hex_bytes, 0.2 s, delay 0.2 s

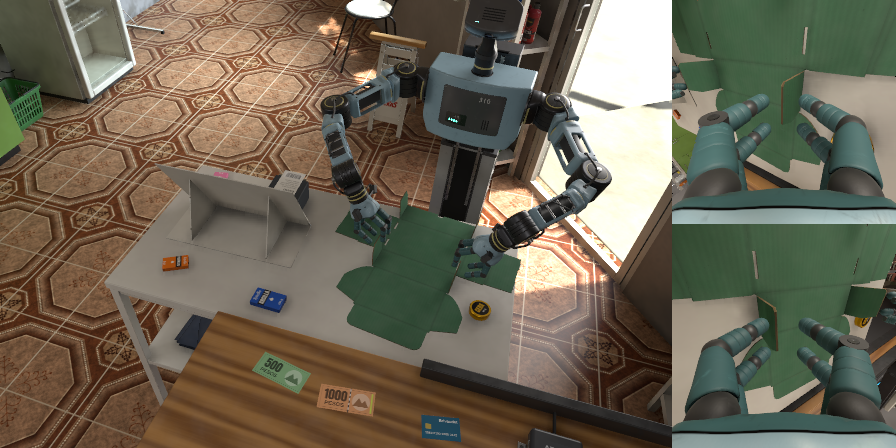R 146 1077 1102, 45 87 -21, 78 -49 -38, 30, tips 19 -23 131, 19 23 131, -19 23 131, -19 -24 132. L 382 1078 989, -45 87 21, 78 50 -37, 30, tips 18 23 131, 19 -23 131, -19 -23 131, -19 23 131. Base. Camera 2022, 1 68 73, 100 -2 0

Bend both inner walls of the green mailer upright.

8F469371C80F7EC7F6BBD8008008008008008008008008008008008008F696A71A7EA8077FDBC3800800800800800800800800800800800800800800800
